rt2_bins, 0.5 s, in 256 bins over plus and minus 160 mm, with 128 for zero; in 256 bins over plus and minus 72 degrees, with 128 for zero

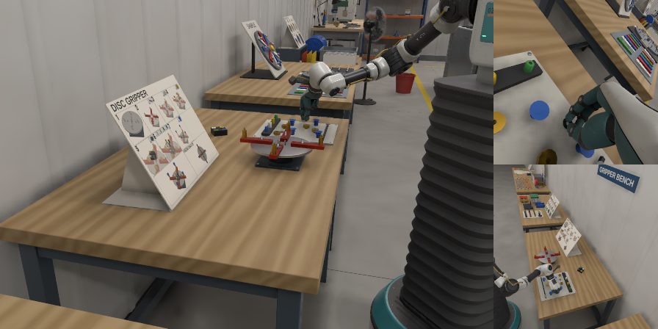R 285 -612 858, 0 0 -100, -30 -95 0, 0, tips 15 42 123, 24 56 126, 6 50 123, -10 43 56, -22 41 51. Base. Camera 1262 847 1327, -41 -84 -36, -90 43 1

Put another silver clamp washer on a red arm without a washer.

0 176 164 175 130 126 146 255 128 129 127 128 127 127 128 128 128 128 128 128 128 128 128 128 128 128
